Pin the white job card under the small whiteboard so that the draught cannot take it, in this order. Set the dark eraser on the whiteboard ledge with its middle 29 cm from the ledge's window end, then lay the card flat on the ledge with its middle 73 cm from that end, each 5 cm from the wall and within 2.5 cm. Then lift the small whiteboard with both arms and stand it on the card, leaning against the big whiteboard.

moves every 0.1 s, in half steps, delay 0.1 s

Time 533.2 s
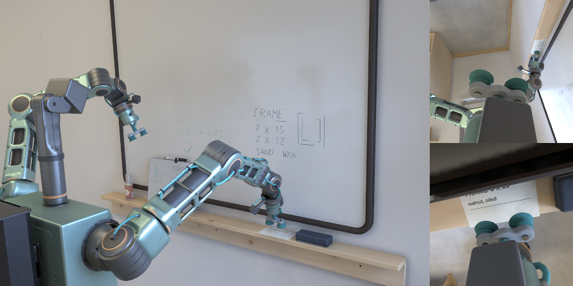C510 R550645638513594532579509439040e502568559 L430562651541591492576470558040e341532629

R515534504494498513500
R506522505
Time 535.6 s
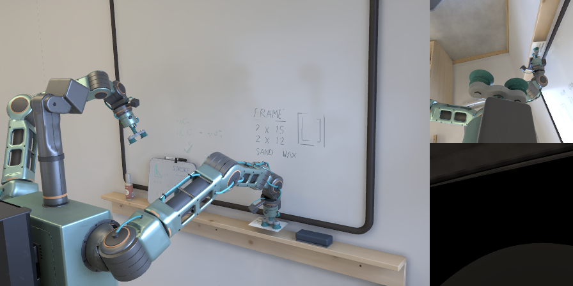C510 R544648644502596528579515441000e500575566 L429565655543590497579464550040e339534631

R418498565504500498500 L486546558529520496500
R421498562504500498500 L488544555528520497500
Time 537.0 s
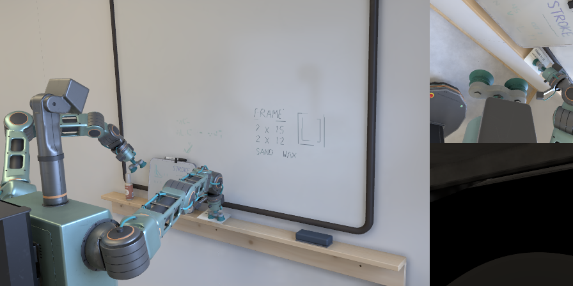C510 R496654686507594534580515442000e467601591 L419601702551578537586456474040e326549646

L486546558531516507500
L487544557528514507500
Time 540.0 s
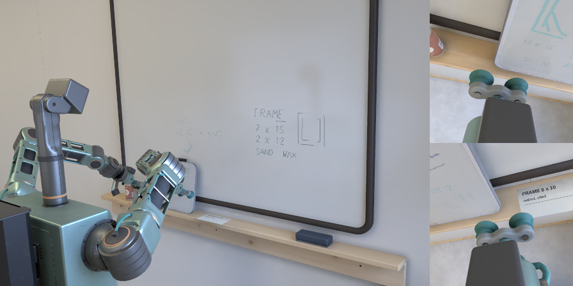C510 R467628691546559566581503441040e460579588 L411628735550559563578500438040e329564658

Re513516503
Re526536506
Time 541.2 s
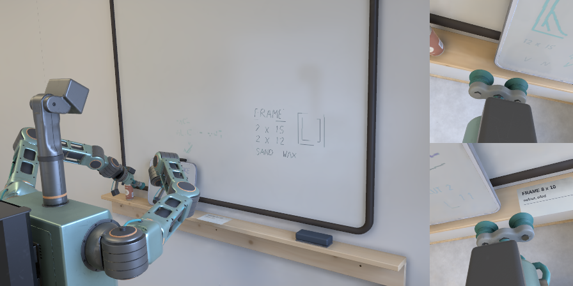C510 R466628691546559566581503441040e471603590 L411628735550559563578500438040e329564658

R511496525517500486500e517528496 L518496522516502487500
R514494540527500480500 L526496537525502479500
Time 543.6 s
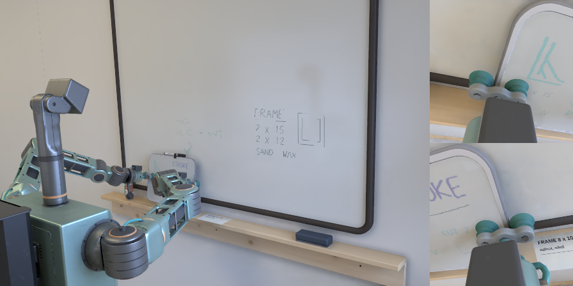C510 R473621704557520580581501442000e473604589 L422621747563521575577499436000e333575664

R579496438497502503500e591504456 L579496438500496503500e545484498
R580498441e582508454 L578498440e549484497
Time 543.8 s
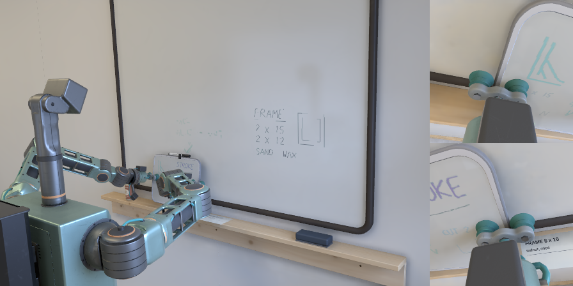C510 R480621698556521580582501442000e482603585 L429621741563521575577499436000e336574664

R574498444 L573498443e553484495
R570498446 L569500445499496502500
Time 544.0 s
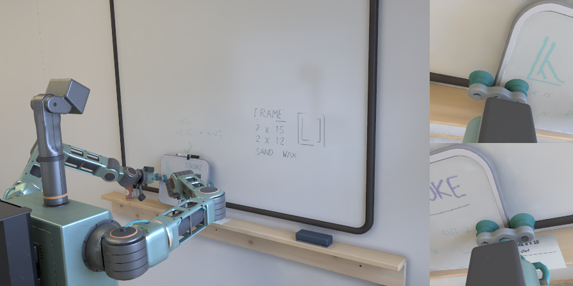C510 R489621691556521580582501442000e491604580 L438621734563522575577500436000e341572664

R571496445497504503500 L570498443
R575496443 L572498440
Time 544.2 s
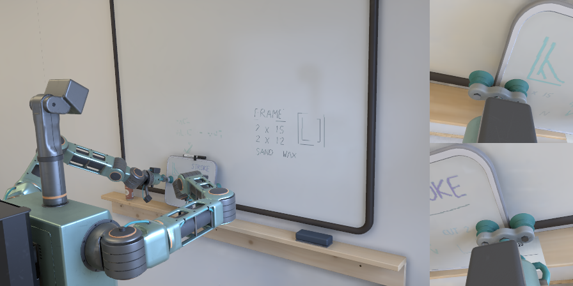C510 R498621684556522580582501442000e503604571 L447621727562523575577499436000e350570663

R577498441 L574498442
R574500444e550504440 L571500445
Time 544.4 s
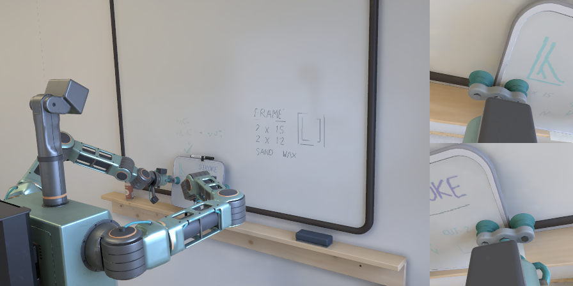C510 R504620679556522580582501442000e506603568 L453620722562524575577499436000e353569662

R567504454e543506447 L565504452e562504491
R560510464e533504460 L557512462
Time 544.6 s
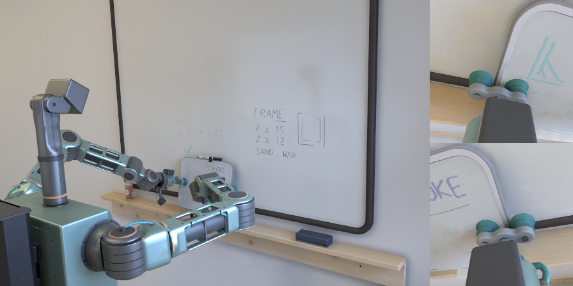C510 R512621673556522580582501442000e512603561 L461620716562524575577499436000e360568661

R548520480497504500500e517506473 L545522480
R534526494 L531528494
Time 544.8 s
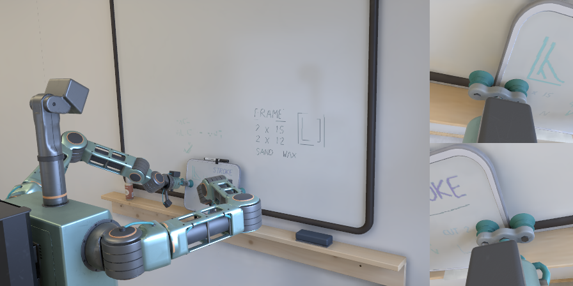C510 R518622669556523580582501443000e516603555 L467622712562524575577499436000e366570660

R519528502 L514528501
R507522504499504502530 L503522503502496501530
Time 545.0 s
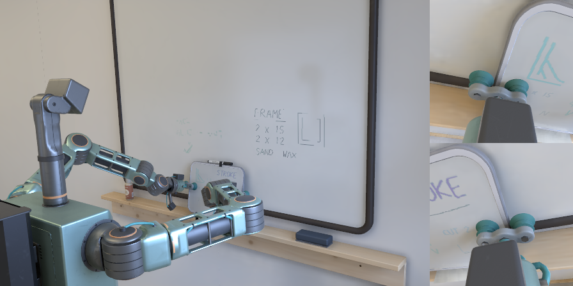C510 R521625669556523580582501443000e518604553 L470625712563523575577499436000e370572660

R503512503 L500512503
R502504501497504500500
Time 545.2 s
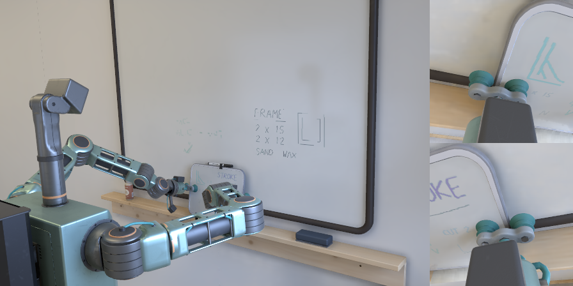C510 R521627669556522580582502443000e518605553 L470627712563522575577499436000e371573660

hold
hold
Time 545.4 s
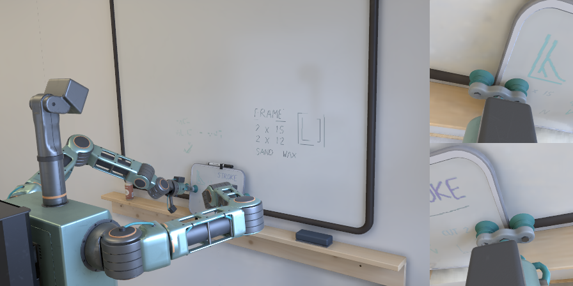C510 R521627669556523579581501442040e518605553 L470627712562523575577499437040e372573660

hold
R500500500
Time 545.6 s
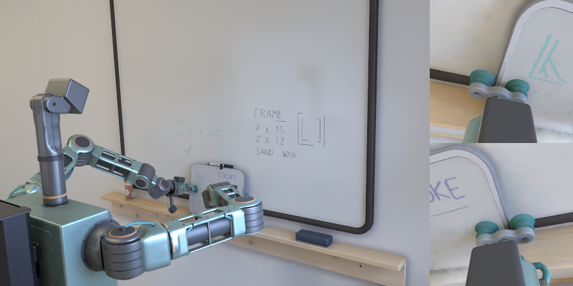C510 R521627669557523579581501441040e517605554 L470627712561523576578500437040e372573660

hold
R500500500 L500500500
R492498491 L492498491
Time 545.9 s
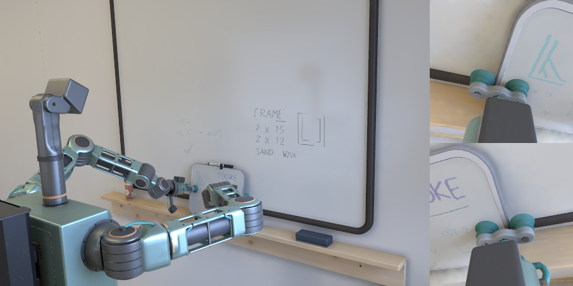C510 R521627669557523579581501441040e517605554 L470627712561523576578500437040e372573660

R485492477499500502500 L482492480497500503500
R479482459490500510500 L466480469488500511500
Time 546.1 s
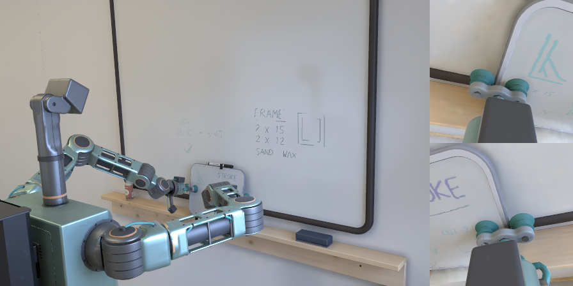C510 R520627669557524579581501441040e518605553 L469627712561523576578500437040e372573660

R476472444478500518500 L452470463478500518500
R476466438471500523500 L445464460471500523500
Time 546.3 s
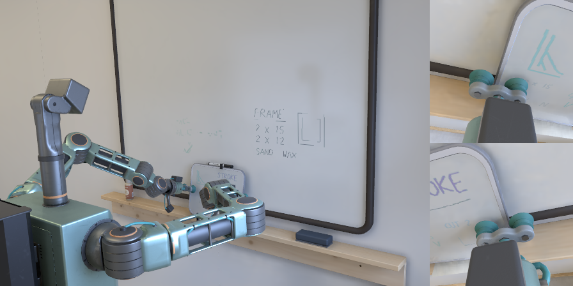C510 R518626665556528578581502441040e519605552 L466626709560528575578500437040e368570660

R479466441471500523500 L447466464471500523500
R486480463480502515500 L465480479483500514500
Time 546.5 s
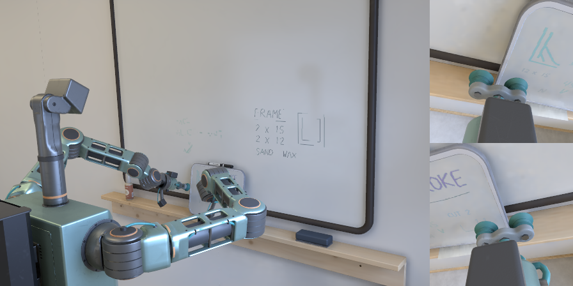C510 R516622658553540575581502442040e519605552 L461622704558540571578500437040e363564658

R497494487 L489494494493498505500
L502502501
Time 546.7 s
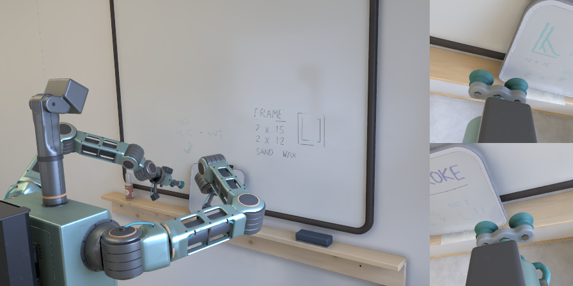C510 R514619653550548572581502441040e518603553 L456619701556548568577500437040e359561657

L503502503499500502500
hold
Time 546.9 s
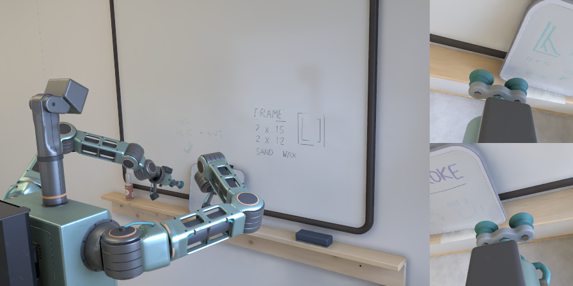C510 R514619653551549571581502441040e518602553 L456619702555549568578499437040e360561657

L497498497
hold
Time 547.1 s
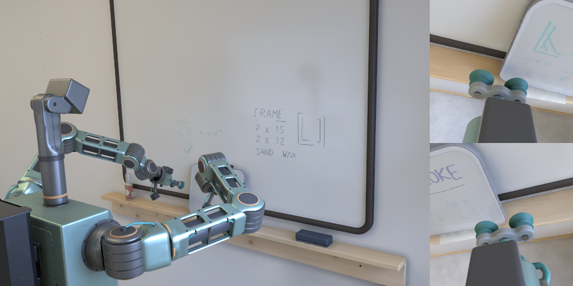C510 R514619653551549571580502441040e517602553 L456619702555549567578500437040e360561657

hold
L504500501
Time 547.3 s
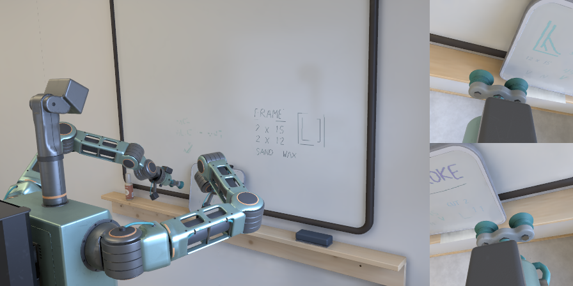C510 R514619653551549571580502441040e517602553 L456619702555549567578500437040e360561657

hold
L501500498
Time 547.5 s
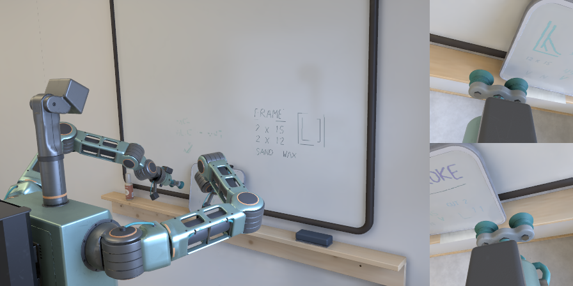C510 R514619654551549571580502441040e517602553 L456619702555549567578500437040e360561657

hold
hold
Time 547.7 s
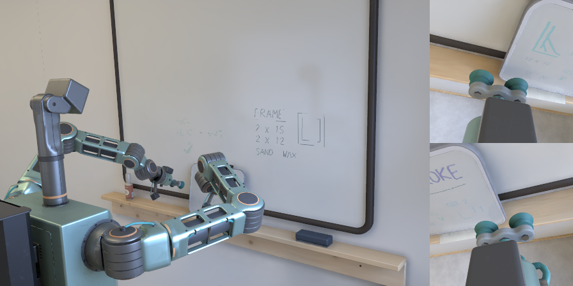C510 R514619653551549571580502441040e517602553 L457619702555549567578500437040e360561657

hold
hold
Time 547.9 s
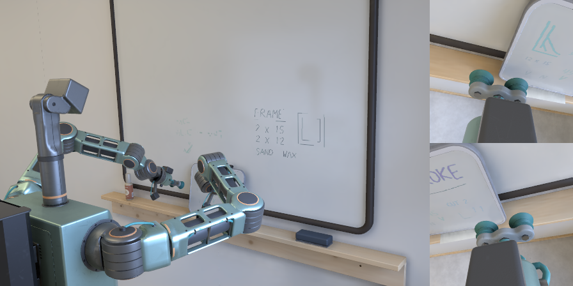C510 R514619653551549571580502441040e517602553 L457619702555549567578500437040e360561657

hold
hold
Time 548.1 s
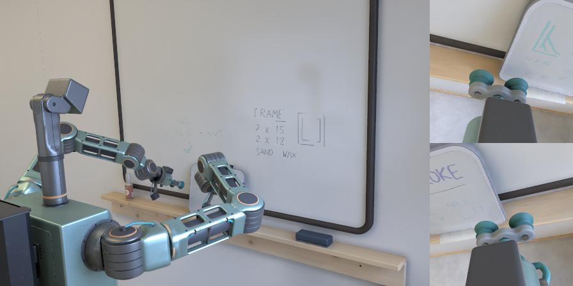C510 R514619654551549571580502441040e517602553 L457619702555549567578500437040e360561657

hold
hold
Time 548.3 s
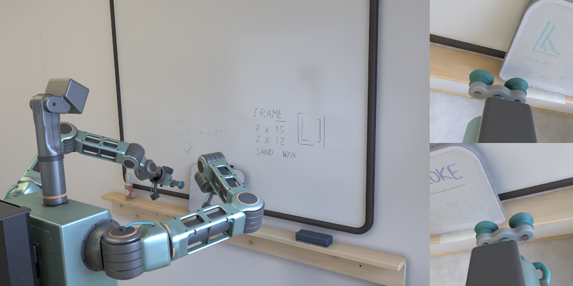C510 R514619653551549571580502441040e517602553 L457619702555549567578500437040e360561657

done
